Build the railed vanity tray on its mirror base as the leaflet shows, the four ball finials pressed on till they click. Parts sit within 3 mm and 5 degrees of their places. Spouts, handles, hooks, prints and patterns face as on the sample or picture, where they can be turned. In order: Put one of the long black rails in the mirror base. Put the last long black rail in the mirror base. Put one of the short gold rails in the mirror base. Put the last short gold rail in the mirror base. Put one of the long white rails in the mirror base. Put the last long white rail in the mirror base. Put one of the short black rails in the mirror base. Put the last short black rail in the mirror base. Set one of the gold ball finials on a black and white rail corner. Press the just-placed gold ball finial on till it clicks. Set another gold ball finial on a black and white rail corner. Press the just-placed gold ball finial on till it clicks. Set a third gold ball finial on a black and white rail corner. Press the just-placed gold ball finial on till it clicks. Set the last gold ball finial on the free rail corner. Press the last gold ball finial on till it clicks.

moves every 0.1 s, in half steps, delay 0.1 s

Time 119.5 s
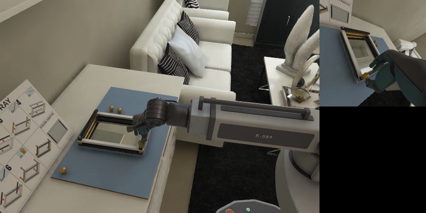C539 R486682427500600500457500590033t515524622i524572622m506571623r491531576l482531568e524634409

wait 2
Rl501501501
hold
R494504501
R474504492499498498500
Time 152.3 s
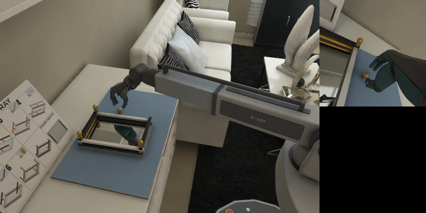C539 R456694491500600500415500552033t515524622i524571623m506571623r492531578l482532570e502647476

R496522502
R494540501
R492546502502500499500
R495536503
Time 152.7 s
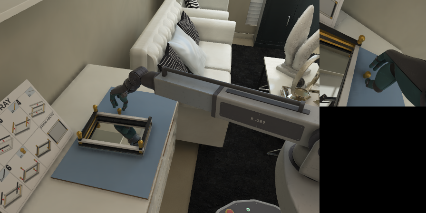C539 R455700491500600500415500552033t515524622i524571623m506571623r492531578l482532570e501652475

R499524503
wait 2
Rt500502500m501499500
Rt500505500i500497500m501496500
Rt500505500
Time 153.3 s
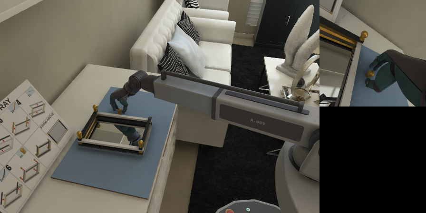C539 R455703491500600501415500552032t515524622i524571623m506571623r492531578l482532570e501654475

Rt500505500m500495500
Rt500504500i500497500m500495500
Rt500504500i500497500m500495500
Rt500504500i500497500m500495500
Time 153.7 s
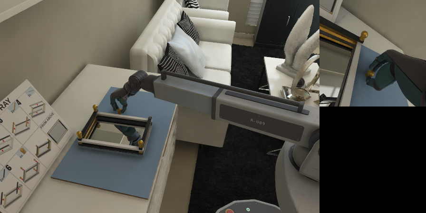C539 R455703491500600501415500552022t515530622i524568623m507566623r492531578l482532570e501654475

Rt500504500i500497500m500495500
Rt499500500i500497500m499500500
Rt500499500i500497500m500501500
Ri500497500
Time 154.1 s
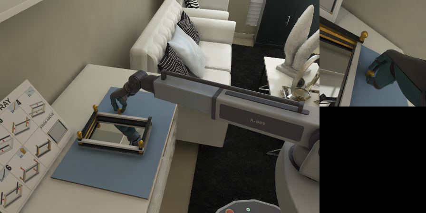C539 R455703491500600501415499552017t515531623i524564623m506563623r492531578l482532570e501654475

Ri500496500
Ri500498500
Rt500507498i500499500m500497499r500500499l501500500
Rr500499496l501499497
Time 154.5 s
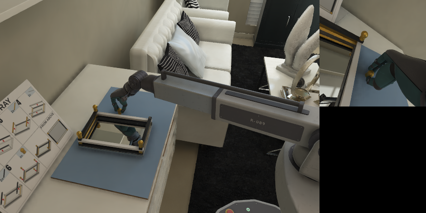C539 R455703491500600501415500552018t515530623i524562623m507563623r492531578l482532570e501654475

Rm500496499l501499496
Ri499498500r500499496
Rt501505499r500499496l501500497
Rt501506499r500499496l501500497
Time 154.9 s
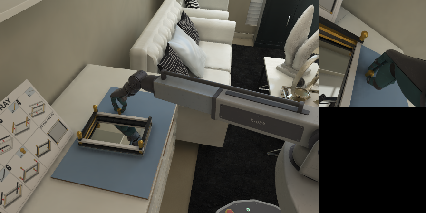C539 R455703491500600501415500552015t515532622i524562623m507562623r492530574l482531566e501654475

R498502501m499497499r500499496
R498488501
R496470502t501506498r500500497l501500499
R499450503
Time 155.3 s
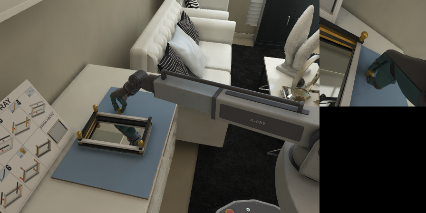C539 R455700491500600501415500552015t515532622i523562623m506562623r492529571l483531563e501651475

R503438501
R522432490
R544438475
R570464461501500502500t501507498i500497499m500496498r500500498l501500500
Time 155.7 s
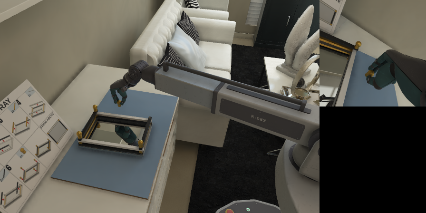C539 R458686489500600501415499552015t515532622i523562623m506562623r492529570l483531562e506639472

R587490450i500496499r500500497l501500499
R594504447501500502500t501509497i500495499m500495498l501500498
R593506448501500502500r499500497
R583506455501500502500r499500497l501500499
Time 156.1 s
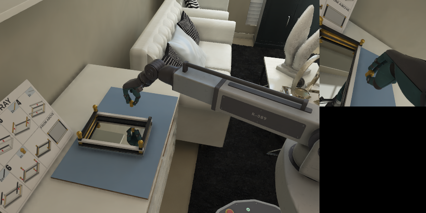C539 R477683479497600502415497552015t515532622i524562623m506562623r492529568l483531561e526637460

R570508461t500508498r499500497
R554508470
R539508480
R520508491t501508498i499497499m500496499
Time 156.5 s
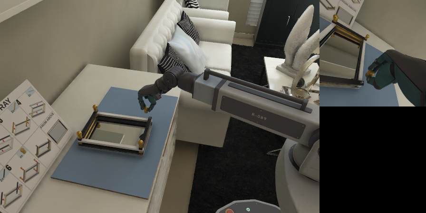C539 R490683471496600503415495552015t515532622i524562623m506562623r492529567l483531559e537638454

R505506497500500500500t501506498m500497499r500501499l501500501
Rr500501500l501500502
Rr500500501
Rl501500503
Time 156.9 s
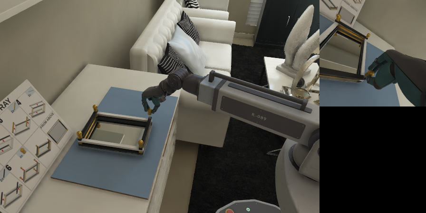C539 R493684470496600503415495553015t515532622i524562622m506562623r492530568l483531560e540638452

R496512502500500500500
R498520501503500501500
R498520501
R498516501
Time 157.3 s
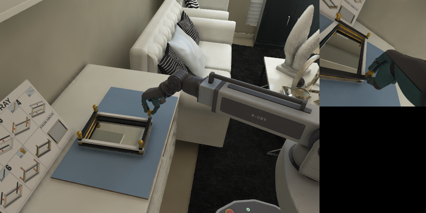C539 R493686470495600504415494552015t515532622i524562622m506562623r492529569l483531561e540640452

R498516501500500500500
R498516501
R499516503
R497514504500500500500
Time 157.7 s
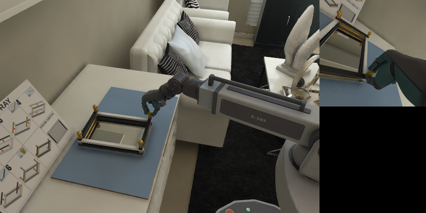C539 R493689469495600504415493553015t515532622i524562622m506562623r492529569l483531561e540642451

R497512504
hold
hold
Rt500506499i500498500l500500501
R496508502499500498500t500502500i500499500m500499500r500500499l500500501
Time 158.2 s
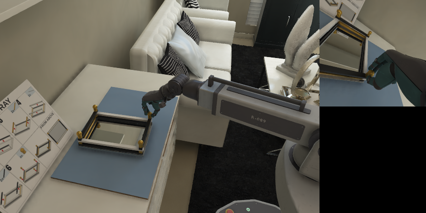C539 R493689470495600505415493553015t515532622i524562622m506562623r492529569l483531561e540643451

R495508503495500494500t500499500i500501500m500501500r500500501l501500500
R495508504490500489500i500501500r500500501l501500500
R495506504t500499500m500501500r500500499
R497500504496500497500i500502500m500501500r500500499
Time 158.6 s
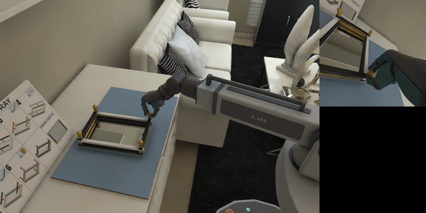C539 R493690470500600501415499553018t514530622i524563623m506563623r492529570l483530562e538642453

R498492501t500497500i500504500m500503500
R499488503t501502500i500498500m500498500r499502509l499502509
R499484503i500494499m500495500
R499484503
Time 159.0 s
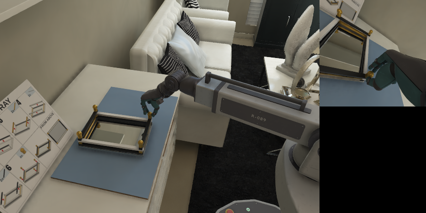C539 R493687470500600500415500553019t515529623i524564623m506563623r492530573l482531565e538639454

R496488502i500495499m500495500
R496494502t502519493i499492498m500492496r500500498l501500500
R498498501t500502500i500499500m500499500r500500499l500500501
R499502503t500503500m500500501
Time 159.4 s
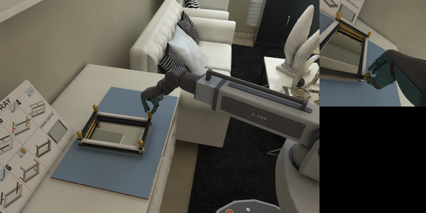C539 R493684470500600500415500553001t516539620i523555621m506555621r492531578l482532570e538637454

Rt500503499i499497499m500498500l500500501
R497508504t503522489i498488496m499488494r500499496l501500497
R498512501t499500501i500501500m500501500r499500500l501501501
R498516501t499495503i501504501m500504502r500500501
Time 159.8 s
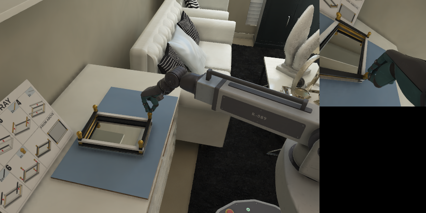C539 R493685470500600500415500553000t516545619i523553621m506551620r492531576l482532569e538638454

R498518501l500501502
R497522504t500494503
R497526504t500492503
R497530504t500491504
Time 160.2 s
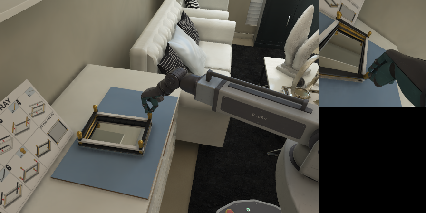C539 R493685470499600500415500553000t515544619i524557622m506556623r492531578l482533570e537639454

R497532504t500490504
R497534504t500488505
Rt500487506
Rt500485507
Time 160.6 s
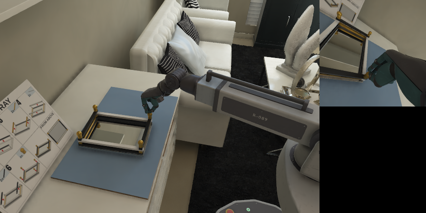C539 R493686469499600500415499553000t515544619i524557622m506556623r492531578l482533570e537639454

Rt500484507
Rt500483507
Rt501477507i500504501m500505500
R498532505t501471506i500508501m500508500
R497530504t501466506i500509502m500509500
R499528503t501464505
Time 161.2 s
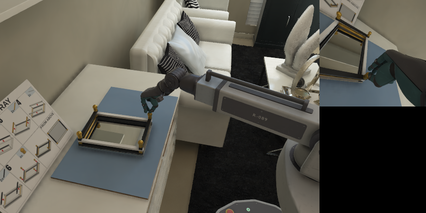C539 R492685470499600500415500553008t515541619i524563623m506563623r492531578l482533570e537639454

R503526501t501463505i500503500
Rt501483502
R502504499t499511498
R500506500t499519498
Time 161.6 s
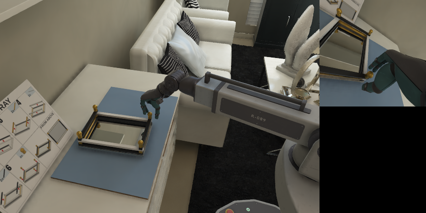C539 R492689470500600500415500553042t516510625i524566623m506566623r492531578l482533570e537641454

R498510501t499516498
R497512504t500508498
R497510504
hold
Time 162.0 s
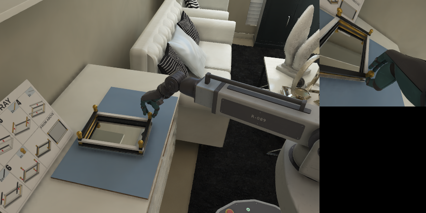C539 R493690470500600500415500553023t515528622i524566623m506566623r492531578l482533570e538642454

R498506501t500501500i500498500m500498500
Rt500504500i500495500m500494500
hold
Rt500505500i500495499m500494500
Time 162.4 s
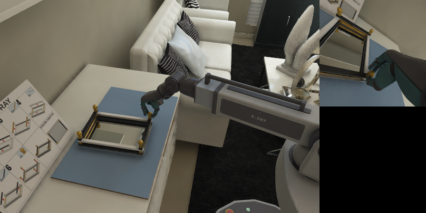C539 R493690470500600500415500553018t515530622i524563623m506562623r492531578l482533570e538642454

Rt500499500i500496499m500499500
Ri500496499
Rt500504499i500502501m500497499r500500499
Rt501509498i499501500m500494498r500499497l501499498
Rt500507498m500495498r500499496l501499496
R499500503r500499496
R497496504r500499496l501499496
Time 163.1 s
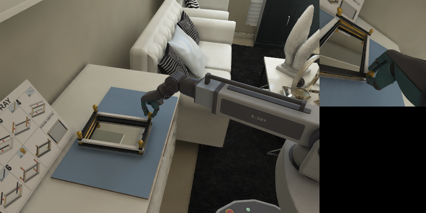C539 R493690470500600500415500553016t515531622i523562622m506561624r492530576l482532568e538642454

R496494502t500505499r500499496
R498494501r500499496l501500498
Rt500507498i500499500l501500498
R497500504m500495498r500500497
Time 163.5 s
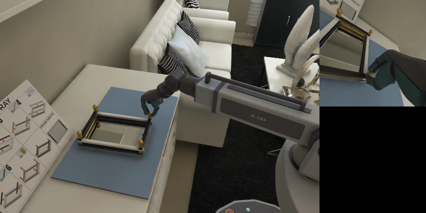C539 R493688470500600500415500553015t515531622i523561622m506561623r492529572l483531564e538641454

Rt500505498r500500497l501500499
Rt500504499
Rt500503499m500498499r500500499
R498504501t500501500m500499500l500500501
R498502501t500499500i500501500m500501500r500500501
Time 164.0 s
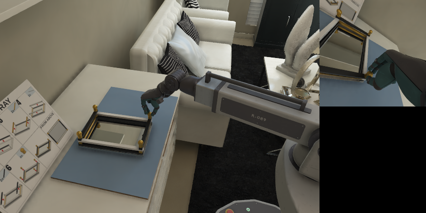C539 R493688470500600500415500553014t515531622i523561622m507560623r492529570l483531562e538640454

Rm500501500
R498500501t500499500i500502500m500501500
R498490501t500499500i500502500m500502500
R499476503t500497500i500504500m500504500l500500501
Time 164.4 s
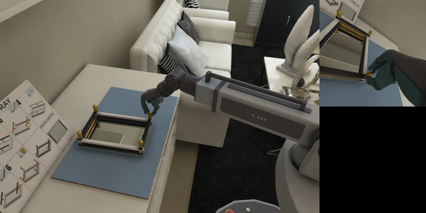C539 R493687470500600500415500553016t515530622i523562622m507561623r492529571l483531563e538640454

R497462504t500494500i500508501m500509500r499501503l500500502
R497448504t500494500i500509501m500509500
R499436503l500501502
R499424503t500501500i501500500m499500500r500501503l500501502
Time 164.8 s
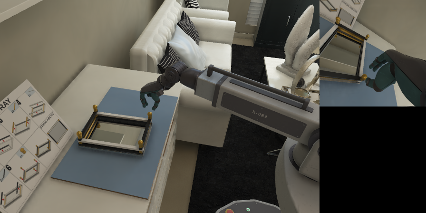C539 R493675470500600500415500553031t515524622i523571623m507571623r491530574l482531565e538630454

R499424503t500498500i500501500m500502500r500501503l500501502
R496430502t500495500i500504500m500505500r500501503l500501502
R496442502t500491500i500509500m500509500l500501505
R496454502t500492500i500508500m500508500
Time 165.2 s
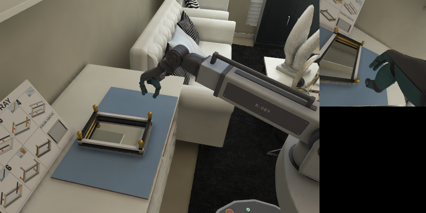C539 R493659470500600500415500553040t515521622i524575623m506575623r491531577l482532568e537617455

R499476503
hold
hold
R496504502
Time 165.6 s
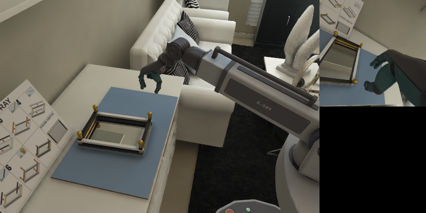C539 R493656470500600500415500553049t515516622i524580623m506580623r491532578l482532570e537614455

hold
hold
hold
hold
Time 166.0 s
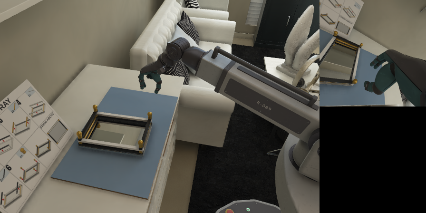C539 R493656470500600500415500553049t515516622i524580623m506580623r491532578l482532570e537614455

hold
hold
hold
hold
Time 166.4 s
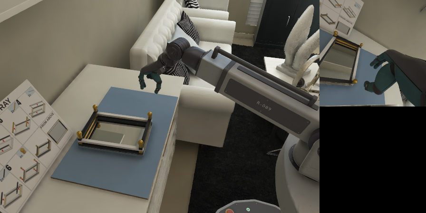C539 R493656470500600500415500553049t515516622i524580623m506580623r491532578l482532570e537614455

done
